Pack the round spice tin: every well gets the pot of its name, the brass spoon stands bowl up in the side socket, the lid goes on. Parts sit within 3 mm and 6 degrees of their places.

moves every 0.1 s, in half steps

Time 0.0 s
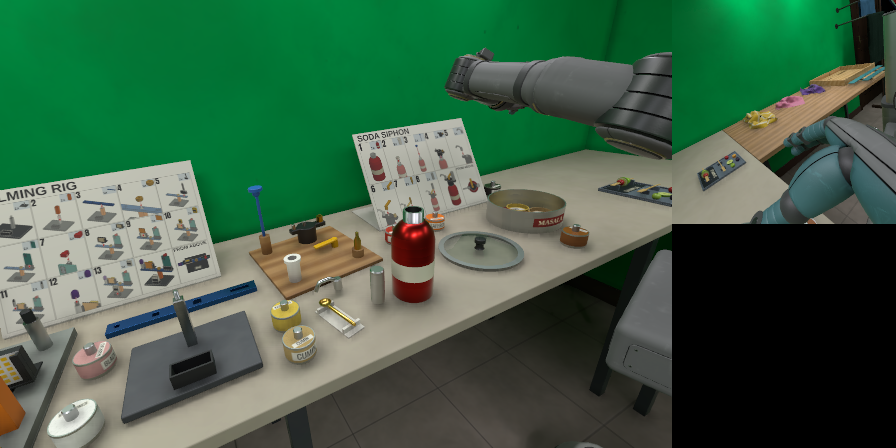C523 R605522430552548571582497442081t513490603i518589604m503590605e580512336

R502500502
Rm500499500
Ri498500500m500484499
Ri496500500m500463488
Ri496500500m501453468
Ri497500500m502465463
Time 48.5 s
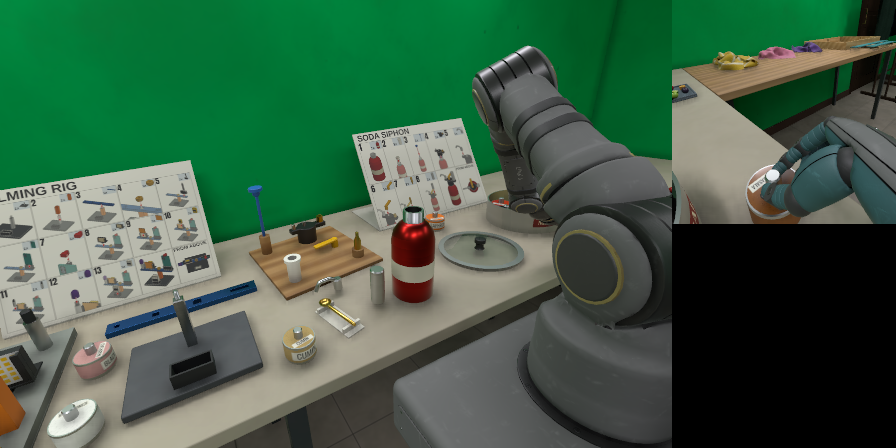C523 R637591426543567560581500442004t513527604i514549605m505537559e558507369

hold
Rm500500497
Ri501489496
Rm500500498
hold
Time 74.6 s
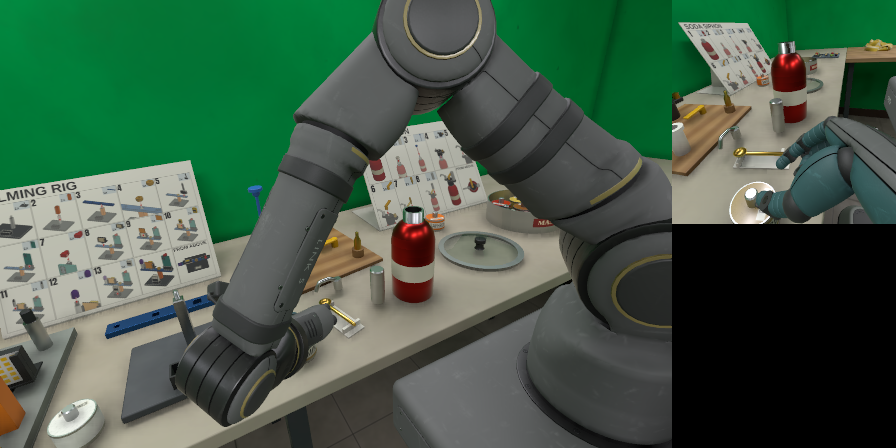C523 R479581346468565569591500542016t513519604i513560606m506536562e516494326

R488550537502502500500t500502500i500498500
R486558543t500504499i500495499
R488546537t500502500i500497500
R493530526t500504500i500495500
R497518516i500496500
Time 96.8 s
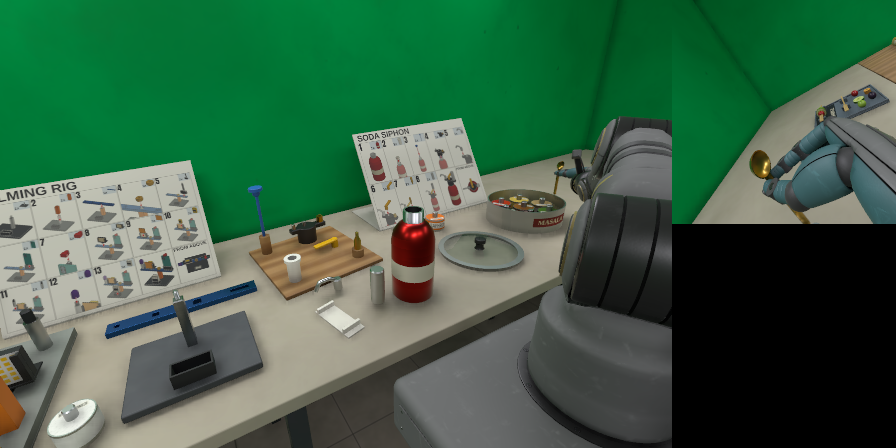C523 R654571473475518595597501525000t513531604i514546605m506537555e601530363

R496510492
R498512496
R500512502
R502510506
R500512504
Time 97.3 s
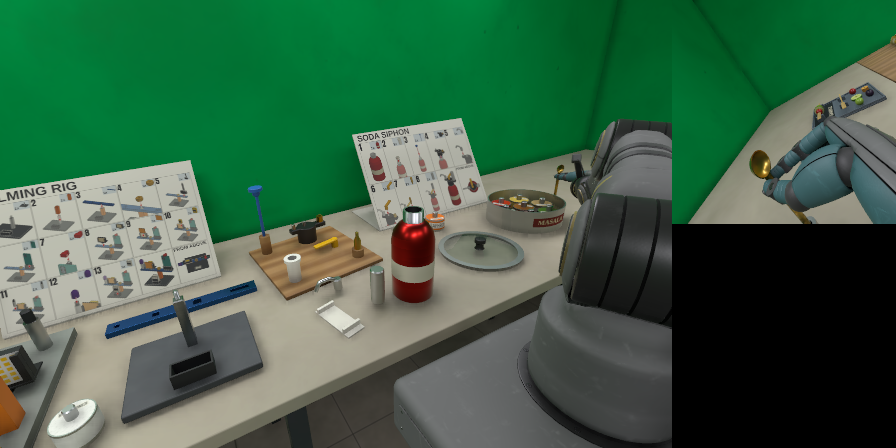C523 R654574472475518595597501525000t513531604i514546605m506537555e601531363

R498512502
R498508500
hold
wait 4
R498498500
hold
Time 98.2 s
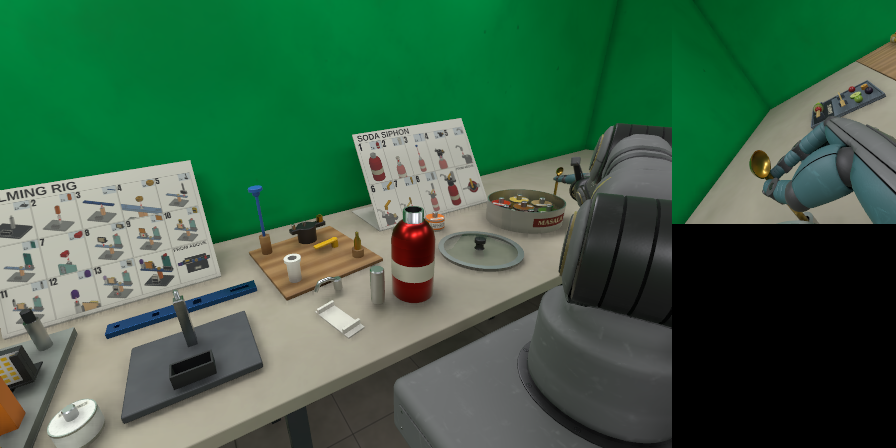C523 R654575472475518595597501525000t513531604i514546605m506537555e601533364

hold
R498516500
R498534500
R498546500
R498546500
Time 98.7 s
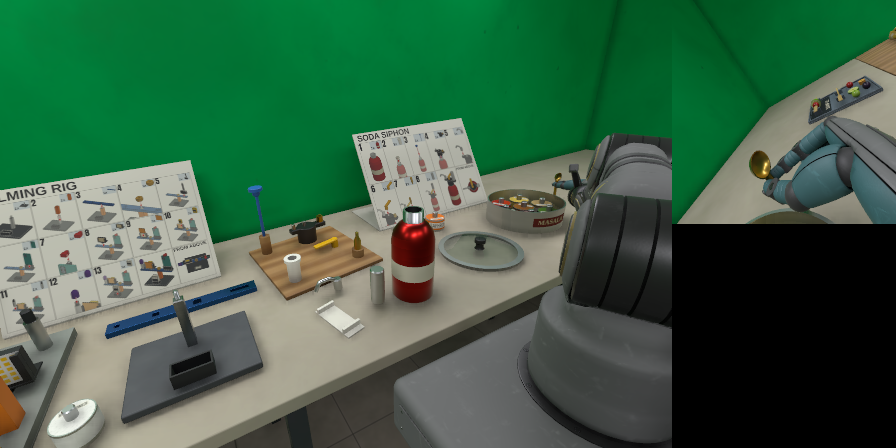C523 R654581472475518595597501525000t513531604i514546605m506537555e601536364

R498534498
R500522498t501504499i501496499
R500510500t500501500i500499500
Rt500499500i500501500
Rt500499500
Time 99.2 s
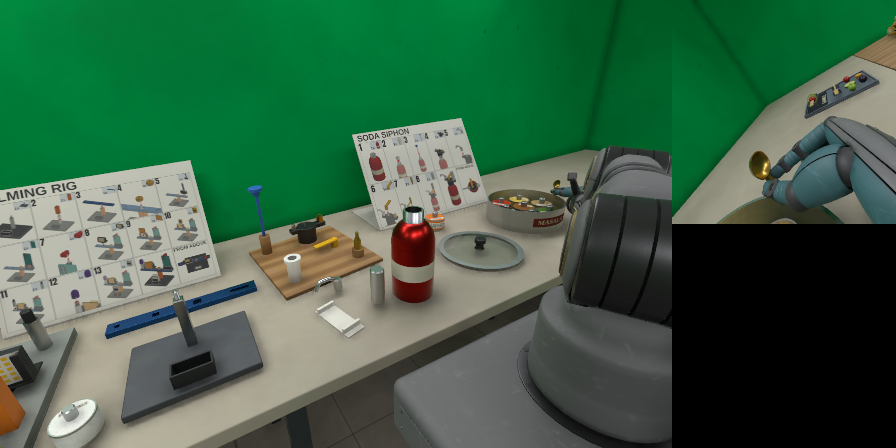C523 R654584472475518595597501525000t513530604i514547606m506537555e601541364

Rt500498500i500502500
Rt500497500i499502500
Rt500494500i499507500m500500501
Ri499507499m500499504
hold
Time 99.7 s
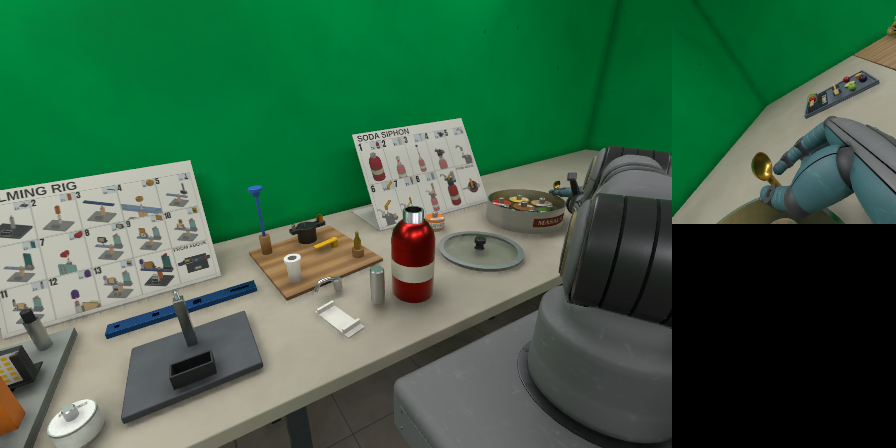C523 R654584472475518595597501525008t512524604i513553605m506536558e601541364

Ri500503500m500500504
Rm500500504
Rm500500502
Rm500500502
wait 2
R503498486t500497500i500503500
R506496472
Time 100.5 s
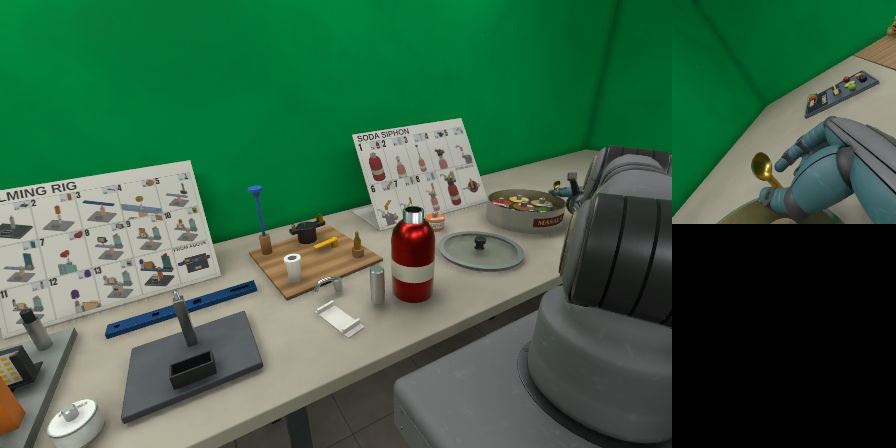C523 R654584472475518595597501525011t512523604i513556605m506536562e601540364

R510490458
R510482454
R510470456
R508458462
R506444470
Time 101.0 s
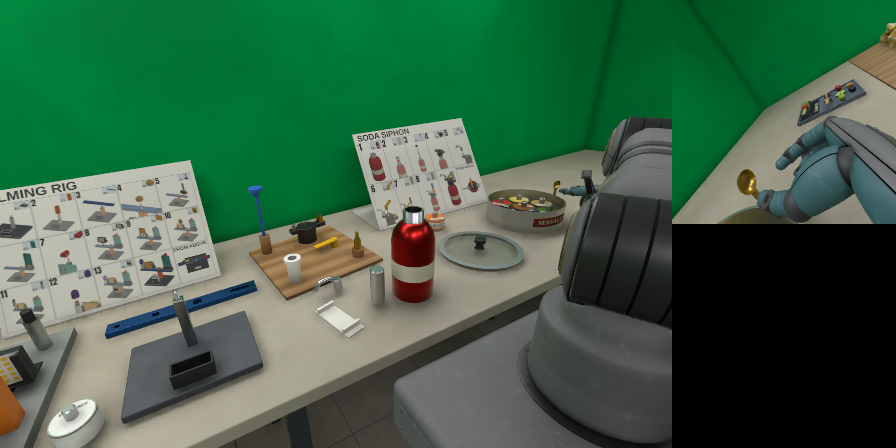C523 R656580463476518595597501525014t512520604i513559605m506536562e604529361

R505438476
R503452484
hold
hold
hold
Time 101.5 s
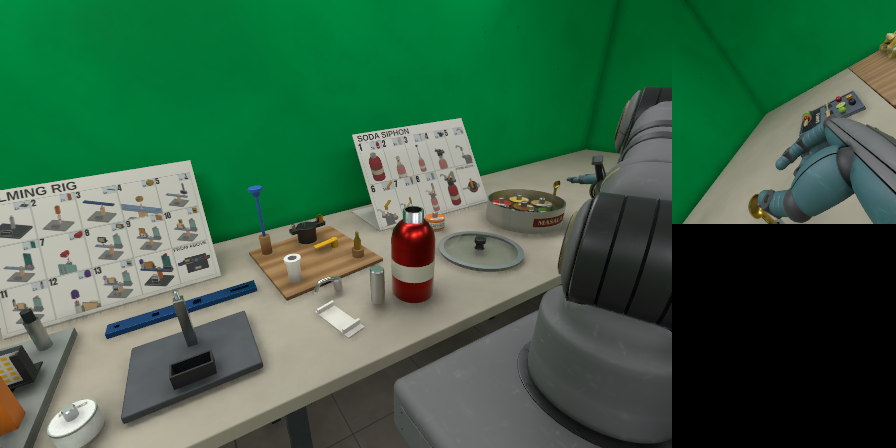C523 R657572460475518595597501525014t512520604i513559605m506536562e604521358

hold
R492474498498496498500t501494500i500505500
R478452491496492496500t501493500i500507500
R449446473490484493500t500494500
R418460456486478491500e476410463
R395476442483474489500e470408458
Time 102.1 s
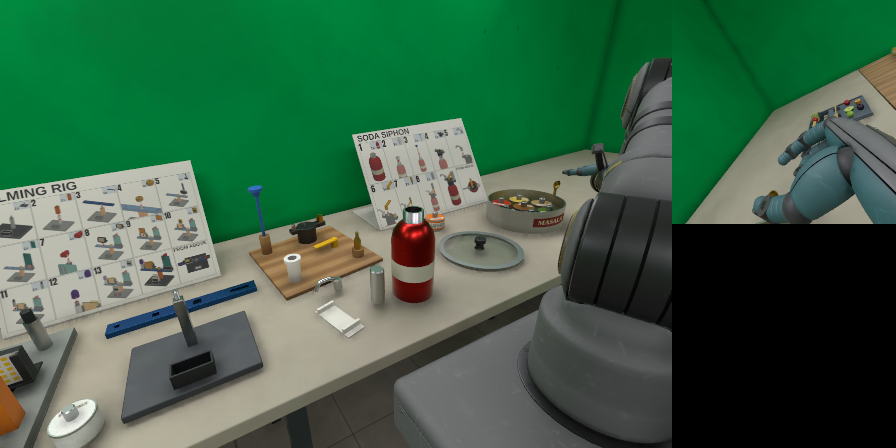C523 R652565457471521593595499530024t513514604i513565605m506536562e601510355

R383488438483470487500t500499500
R377494435483470487500
R377496435481468487500
R377498435481468487500
R377498435481468487500
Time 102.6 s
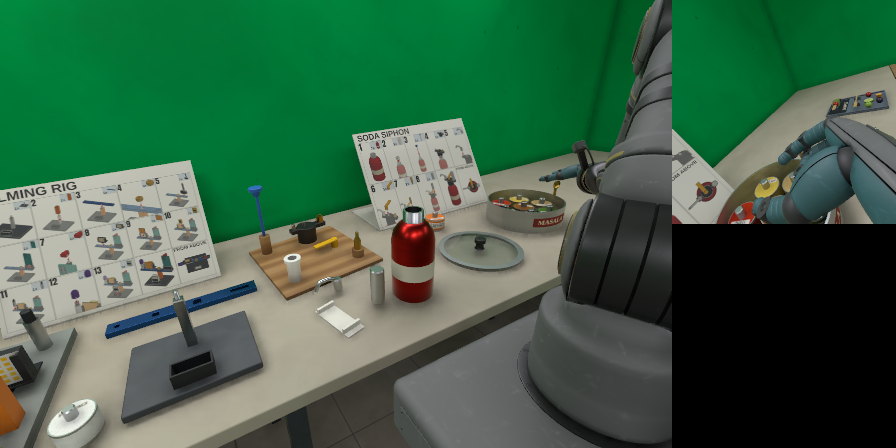C523 R625563443455537581586496551025t513513604i513566605m506536562e592494347

R377504435481468487500
R377508437481468487500
R381522439481468487500
R385536442483470489500e471476474
R399562448483470489500
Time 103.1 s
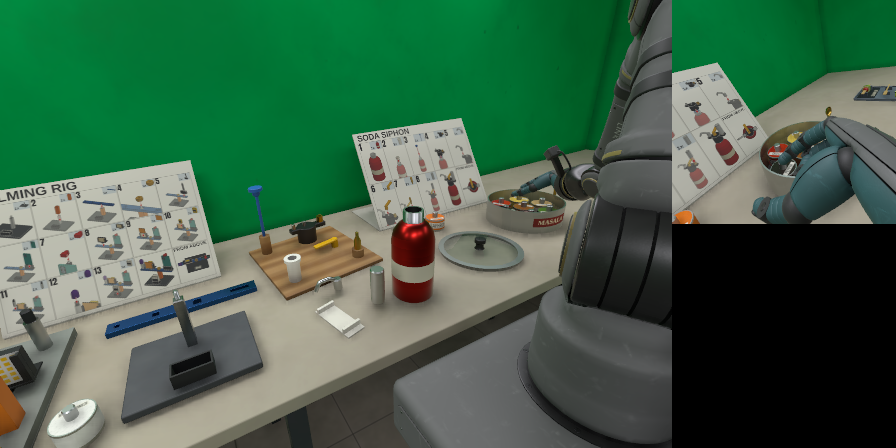C523 R600567429443552564573496568025t513513604i513566605m506536562e583485340

R414582457483470489500
R441590471483472489500
R465586484486476491500
R484560493490484493500
R494532498
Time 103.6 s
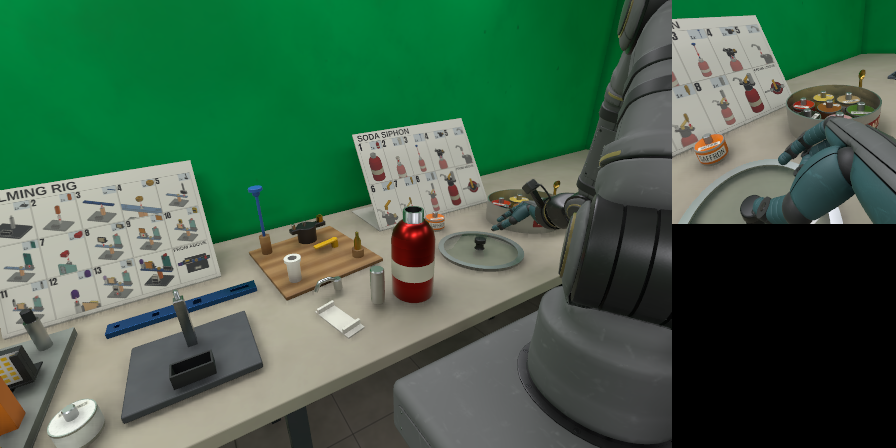C523 R588582423437561548560499580025t513513604i513566605m506536562e585489345

hold
hold
hold
hold
R483524509
R467546518t500502500i500498500
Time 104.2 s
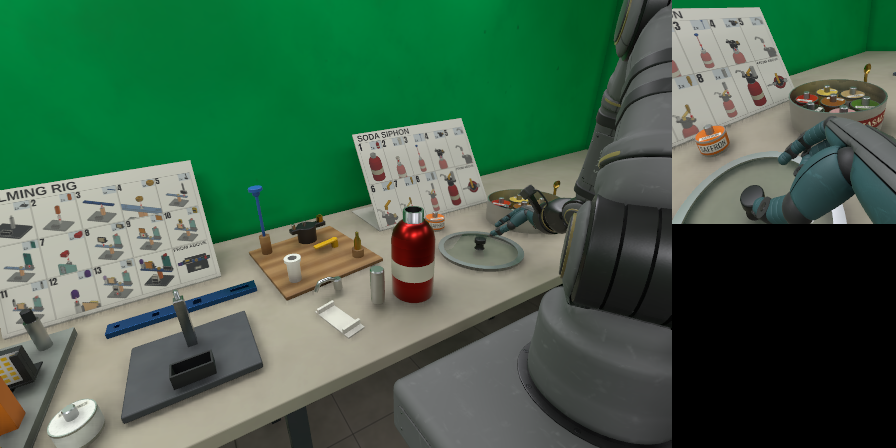C523 R587587423437563545558500581025t513513604i513566605m506536562e586490346

R463552522t500504500i500496500
R469542520t500502500i500498500
R479526515t500506500i500494500
R485516509t500511500i500489500
R492510506t500511500i500489500
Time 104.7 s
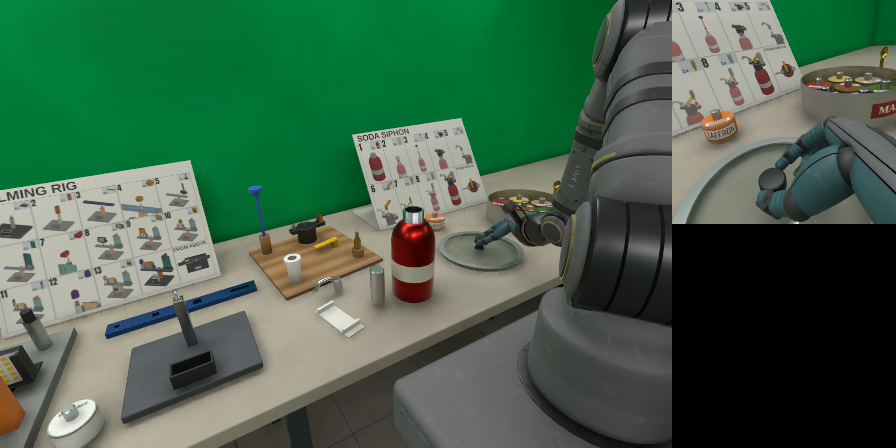C523 R581594426437563545558500581012t513522605i513556606m506536562e586495353

Rt500502500i500496499
Rt500505498i501493497m500500498
R498502502498500500500t501510497i502489496m500500497
Rt501511497
Rt500511497i501489497m500500497
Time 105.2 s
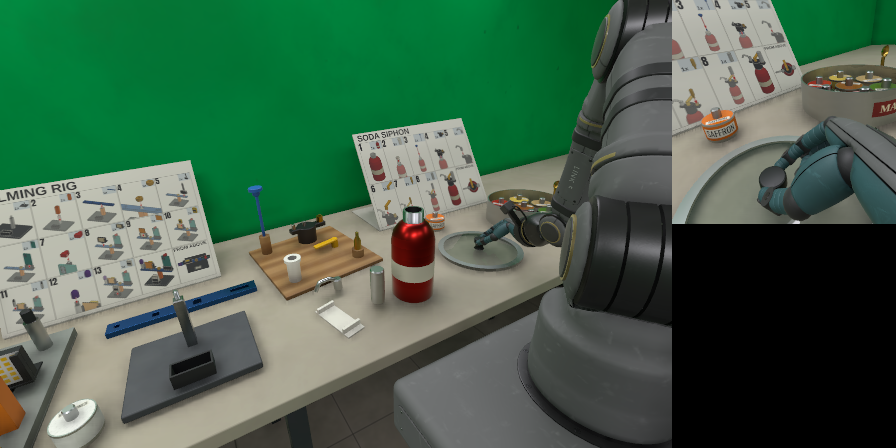C523 R581594426437563545558500581011t513523604i513555605m506536560e586496353

Rm500500497
R500484500500502500500
R500454502500506500500m500500497
R508418508500512500500e475448451
R521392519500520500500e463438436
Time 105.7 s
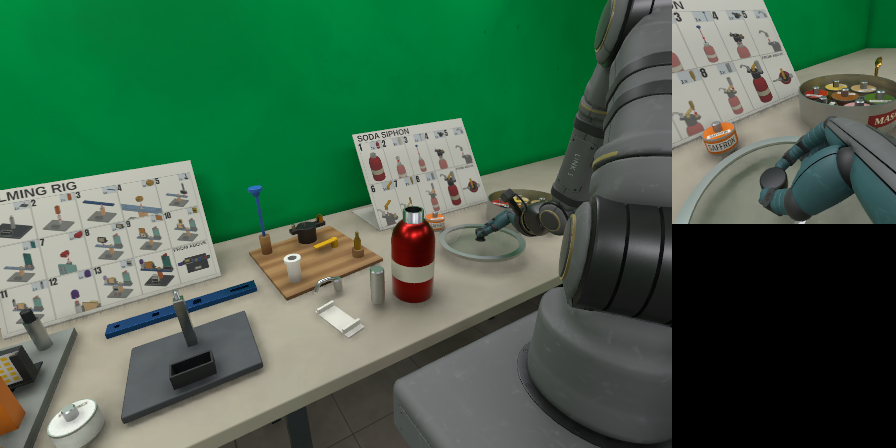C523 R582586427439563548562500579010t512523604i513555605m506537555e584491350

R542386536500526500500t502511497i502488497m500500498e467448440
R565400558500528500500
R582424575500530498500
R595450587500530498500m500501499
R601470592502530500500
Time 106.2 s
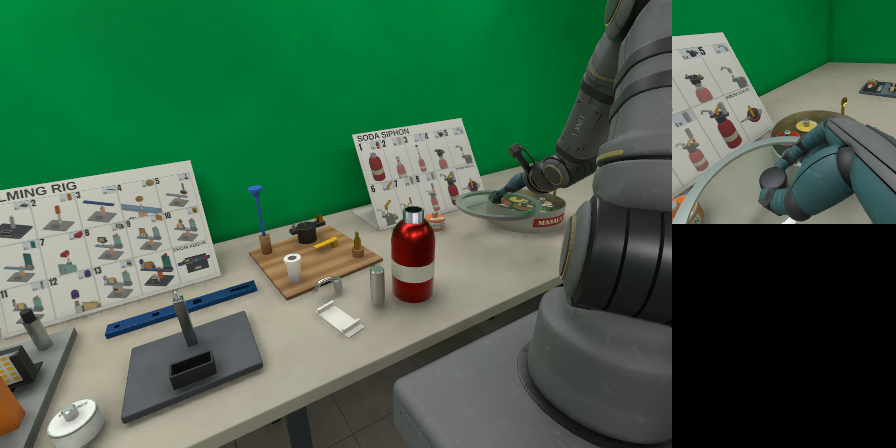C523 R597569441450563559576500565011t512523604i513555605m506537553e580486343

R605484594502530500500
R607494596502530500500e533554554
R607502596506532502500e533564558
R598514585510530505500
R578530568512526505500
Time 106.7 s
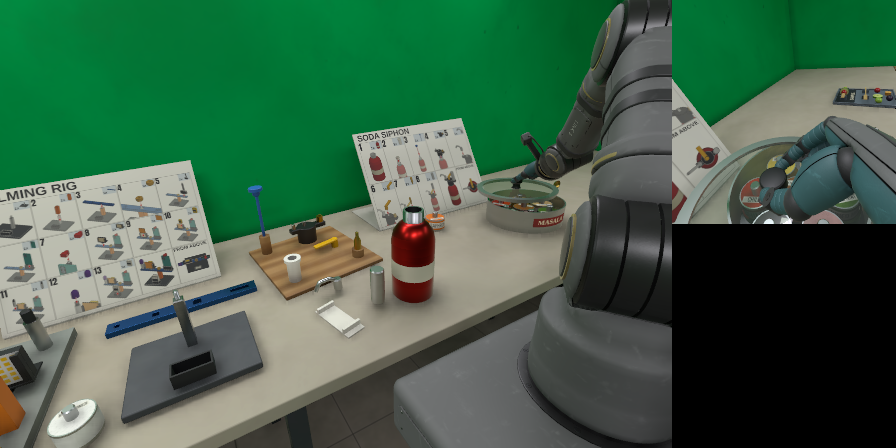C523 R619569460462560570588500547011t512523604i513555605m506538553e587497354

R554536547510520505500
R529526528
R511514511504506500500
hold
R500500500
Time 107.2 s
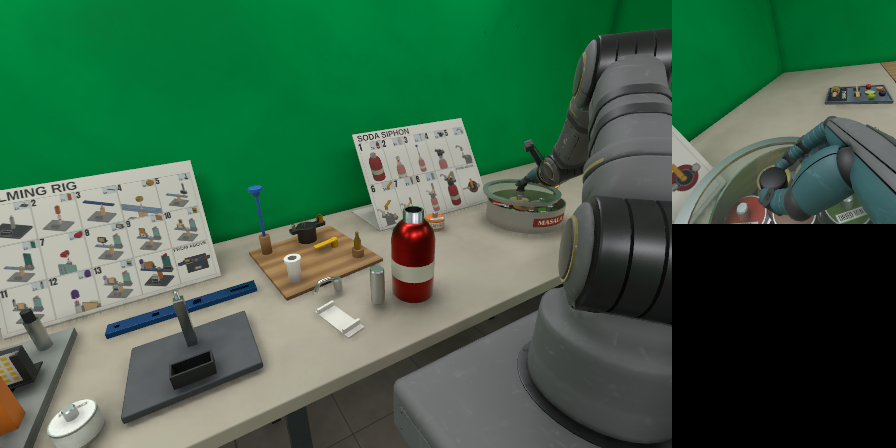C523 R624573465466557575591500541011t512523604i513555605m506538553e587504360

hold
R500500502
R508506504500500502500
R518514507500500504500
R524522505
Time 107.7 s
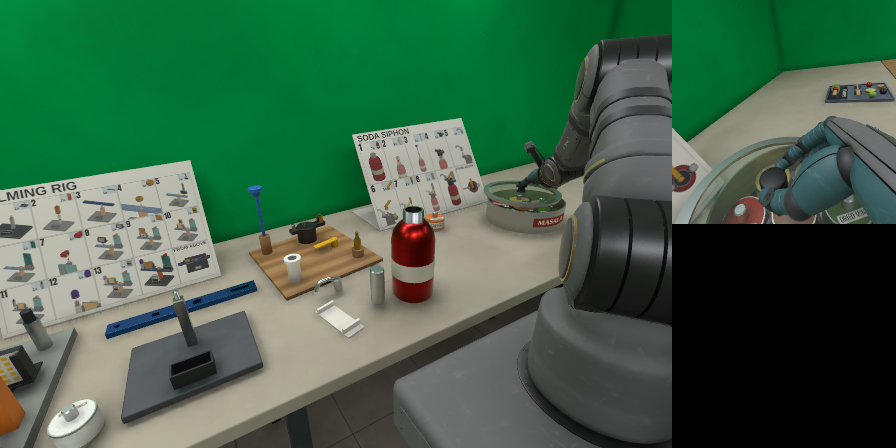C523 R626575466466557575591501541011t512523604i513555605m506538553e588506361

R526522503502500504500
R520520503
R514514501
R508510500
R506508498
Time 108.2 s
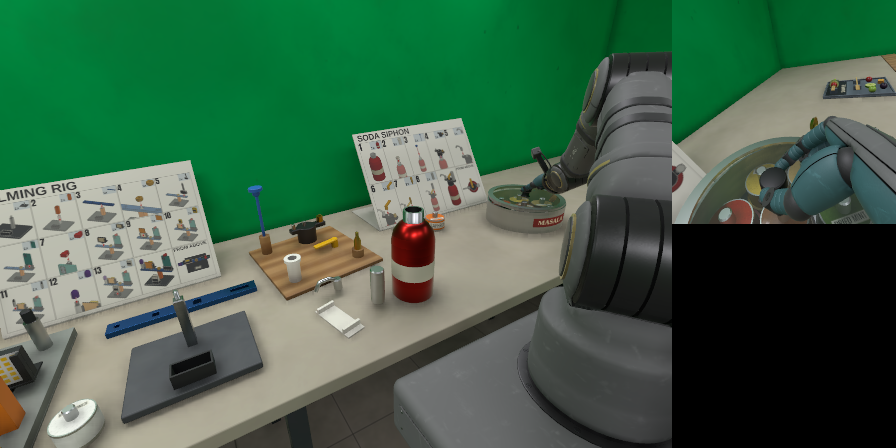C523 R629578466465555575591502541011t512523604i513555605m506538553e592510361

R504506498498500498500
R500506500496500496500
R498504502494500494500
R496504502492500494500
R496504504494500494500
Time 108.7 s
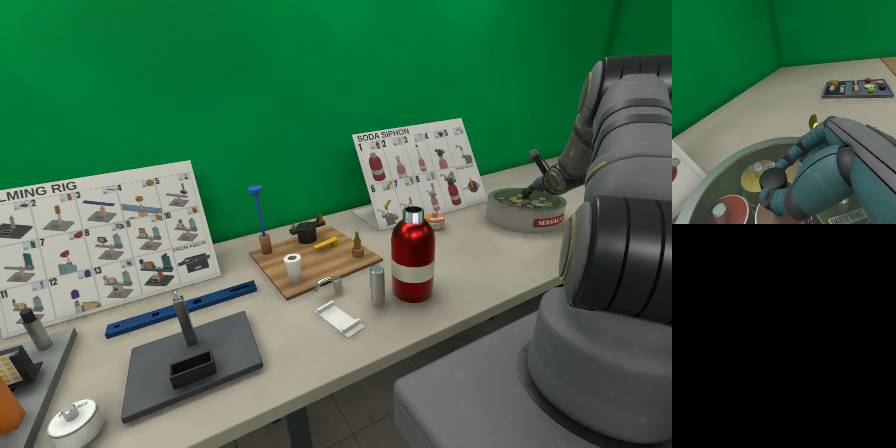C523 R629580466467559573591501541011t512523604i513555605m506538553e592511362

R496502504496500496500
hold
R498500502498500498500
hold
hold
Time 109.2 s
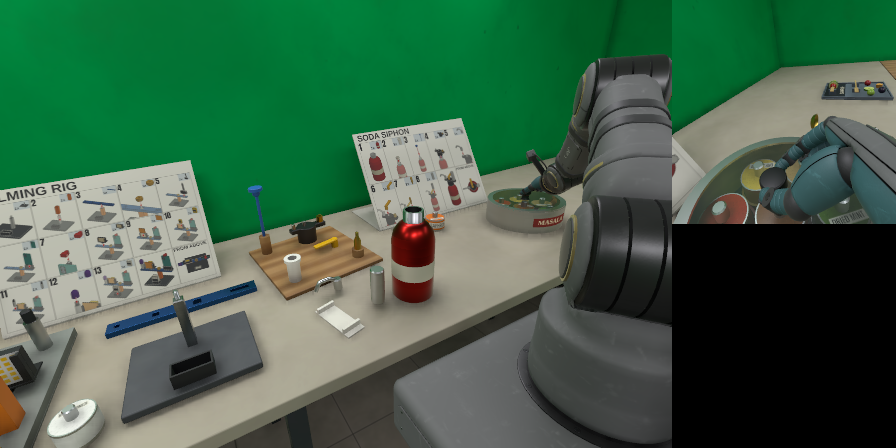C523 R629580467468561573591500541011t513523604i513555605m506538553e590511363

hold
Rt501506499i501494499
Rt499500500i500499500
Rt500499500i500501500
Rt500498500i500501500
Rt500498500i500502500
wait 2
Ri500502500m500499503
R500494500t500496500i500505500m500500505
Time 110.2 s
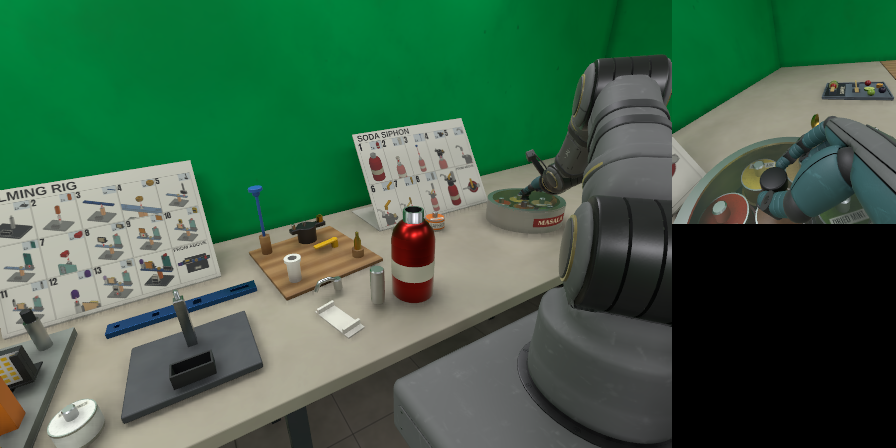C523 R629580467468561572591500541016t512519604i513558606m506537554e590511363

R500482500t500490500i500510500m500500505
R502460494i500510500m499500505
R505434482m499500504
R512410469m500500503
R520392455m500500502
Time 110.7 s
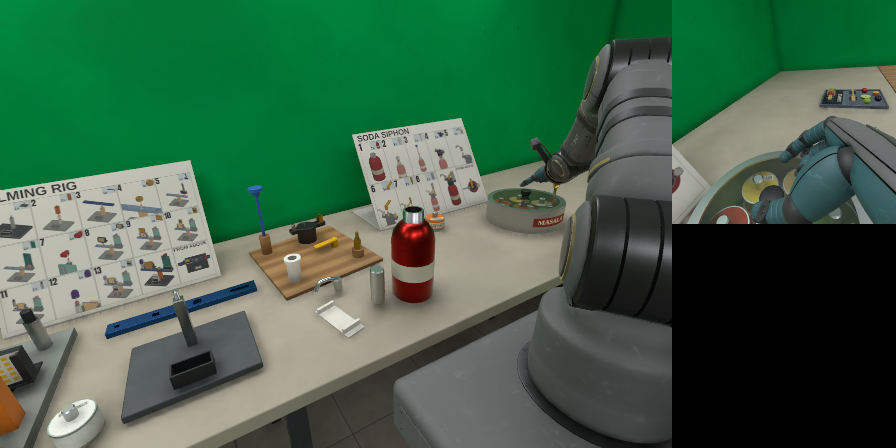C523 R630573465468561573591500541030t512510604i513569606m505537561e591505359

R523390449
R521402451
R514428463
R507460478
hold
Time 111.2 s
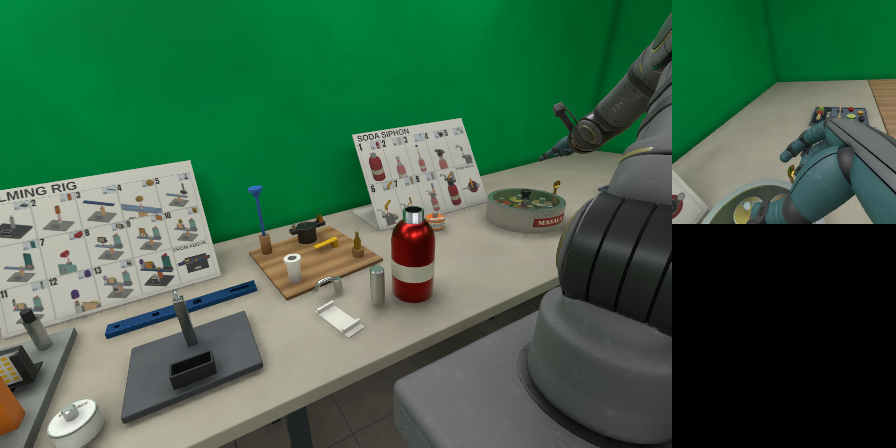C523 R634553456468561573591499541031t512510604i513570606m505537562e597495344

R500496498
hold
hold
hold
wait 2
R498502500
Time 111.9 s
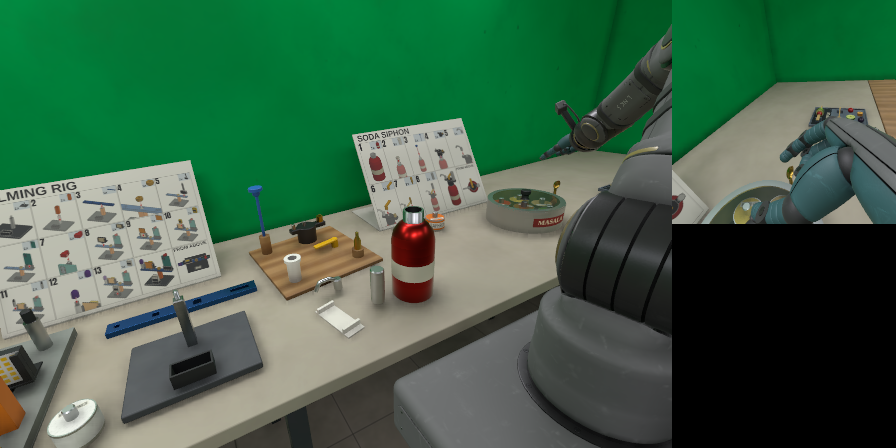C523 R634553455468561572591500541031t512510604i513570606m505537562e598495343

hold
R498502502
hold
R500500502
hold
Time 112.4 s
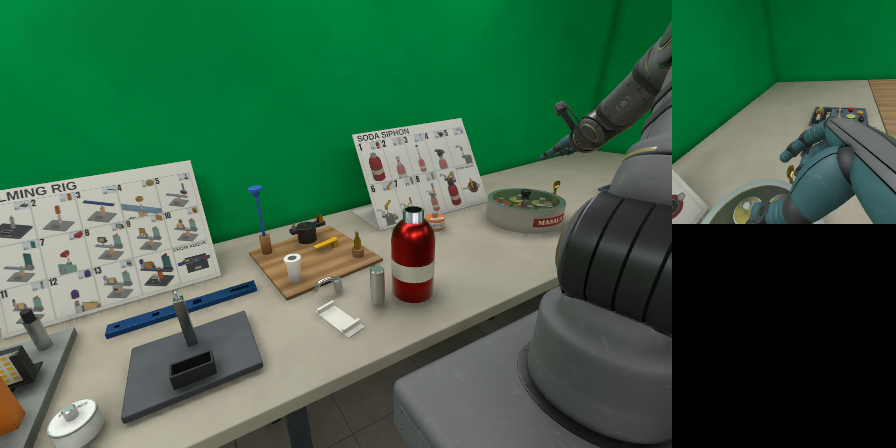C523 R634553456468561572591500541031t512510604i513570606m505537562e598495343

hold
hold
hold
hold
hold
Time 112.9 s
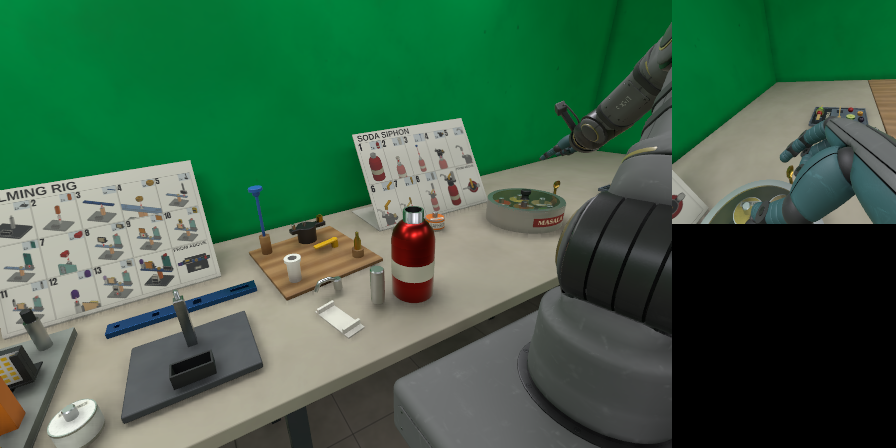C523 R634553455468561572591500541031t512510604i513570606m505537562e598496343

done
